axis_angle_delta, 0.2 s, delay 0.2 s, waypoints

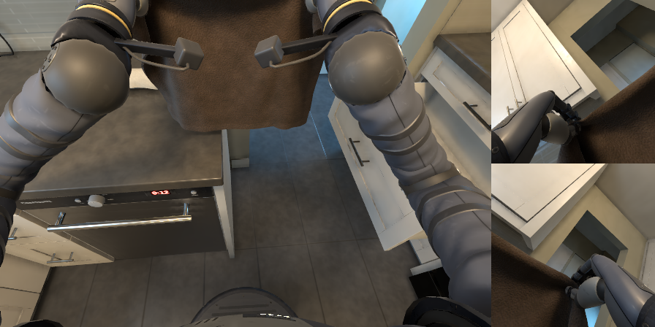R 562 -127 1266, 90 0 -43, 43 1 90, 0, tips 16 40 123, 17 56 126, 4 54 124, -12 57 120, -28 50 109. L 561 133 1266, 91 0 -42, -42 0 -91, 1, tips 15 -38 124, 23 -53 127, 5 -54 126, -12 -46 120, -27 -49 109. Base. Camera 123 -3 1396, 58 -3 -81, -5 -100 0

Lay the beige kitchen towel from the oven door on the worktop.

right position: -0.1 0.0 0.1; rotation: 0.01 -0.35 -0.94 0.5; gripper: 0.0; thumb: 0.2 2.8 -1.4; index: 0.3 -2.0 -0.8; middle: 0.1 -0.8 -0.4; ring: 0.0 0.0 0.0; little: 0.0 0.0 0.0
left position: 0.0 -0.1 0.0; rotation: 0.32 -0.65 0.69 0.1; gripper: 0.0; thumb: 0.4 -3.3 -1.6; index: -0.4 2.2 -1.0; middle: 0.0 1.0 -0.6; ring: 0.0 0.0 0.0; little: 0.0 -0.1 0.0
base: 2.5 0.3 12.3
